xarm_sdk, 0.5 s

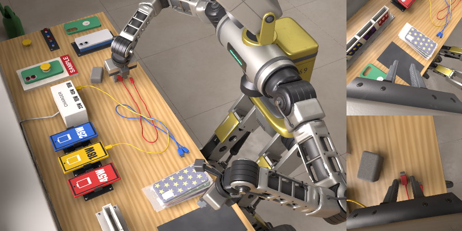R 387 -388 766, 3 -34 -94, -100 -8 0, 32. L 364 332 924, 23 -41 -88, -87 -50 0, 32. Base. Camera 676 941 1965, -24 -64 -73, -92 38 -3
right.set_servo_cartesian([387.0, -387.9, 766.5, -179.9, -19.9, -85.4])
right.set_gripper_position(245)
left.set_servo_cartesian([364.0, 332.4, 924.4, 179.8, -28.2, -60.1])
left.set_gripper_position(244)
base.move(0.0, 0.0, 0.0)

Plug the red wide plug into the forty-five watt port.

right.set_servo_cartesian([387.0, -388.1, 766.0, -179.9, -19.9, -85.4])
right.set_gripper_position(0)
base.move(0.1, 0.0, 0.0)
